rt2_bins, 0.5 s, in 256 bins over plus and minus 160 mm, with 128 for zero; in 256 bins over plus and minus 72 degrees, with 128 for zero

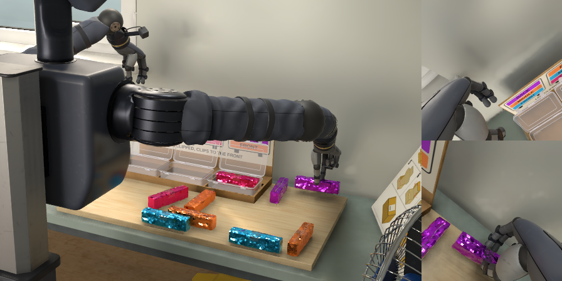R 712 -415 76, 0 0 -100, 100 6 0, 22, tips 15 28 124, 23 66 125, 6 66 125, -10 40 60, -21 40 55. L 679 181 302, 1 -1 -100, -100 5 -1, 44, tips 15 -17 124, 24 -76 125, 6 -76 125, -10 -40 66, -21 -39 60. Base. Camera -897 -731 701, 88 36 -31, 39 -92 4

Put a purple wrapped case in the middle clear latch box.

0 102 165 179 128 125 128 235 128 128 128 128 128 128 128 128 128 128 128 127 128 129 126 133 137 134 128 129 132 139 128 128 128 128 128 128 128 128 128 128 128 128 128 128 128 128 128 128
